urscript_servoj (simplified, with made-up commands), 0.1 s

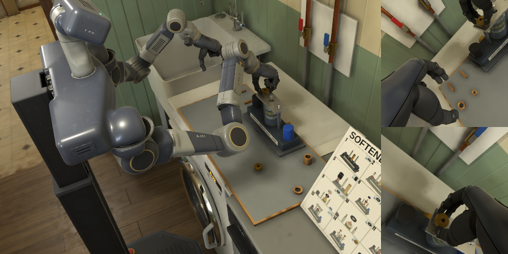R joints -8 69 -45 65 19 -92 46, 614 52 1026, 0 0 -100, 100 1 0, 22, tips 14 29 124, 24 65 125, 6 66 125, -10 40 61, -21 39 55. L joints 52 63 -48 105 56 -98 13, 505 253 1065, 0 0 -100, -97 26 0, 60, tips 15 -9 124, 24 -84 125, 7 -85 126, -10 -40 66, -21 -40 59. Torso joints 588. Base. Camera 44 -940 1839, 20 74 -64, 92 -37 -15
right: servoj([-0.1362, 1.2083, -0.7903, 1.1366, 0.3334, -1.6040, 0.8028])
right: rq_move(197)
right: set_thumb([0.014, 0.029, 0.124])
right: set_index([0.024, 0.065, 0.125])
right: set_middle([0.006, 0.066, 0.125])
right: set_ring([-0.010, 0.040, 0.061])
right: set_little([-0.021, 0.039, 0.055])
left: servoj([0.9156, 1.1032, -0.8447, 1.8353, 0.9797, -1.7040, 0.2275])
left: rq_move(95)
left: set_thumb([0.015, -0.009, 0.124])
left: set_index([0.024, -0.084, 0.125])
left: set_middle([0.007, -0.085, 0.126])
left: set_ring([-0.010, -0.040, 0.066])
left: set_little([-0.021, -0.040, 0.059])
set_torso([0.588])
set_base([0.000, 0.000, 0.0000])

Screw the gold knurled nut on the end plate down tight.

right: servoj([-0.2890, 1.2899, -0.7993, 0.9250, 0.1778, -1.7859, 1.2332])
right: rq_move(233)
right: set_thumb([0.015, 0.029, 0.124])
right: set_index([0.024, 0.066, 0.125])
right: set_middle([0.006, 0.067, 0.125])
right: set_ring([-0.010, 0.040, 0.062])
right: set_little([-0.021, 0.039, 0.056])
left: servoj([0.9161, 1.1011, -0.8462, 1.8361, 0.9781, -1.7026, 0.2271])
left: set_middle([0.007, -0.084, 0.126])
left: set_ring([-0.010, -0.041, 0.065])
left: set_little([-0.022, -0.040, 0.059])
set_base([0.000, 0.000, -0.0001])
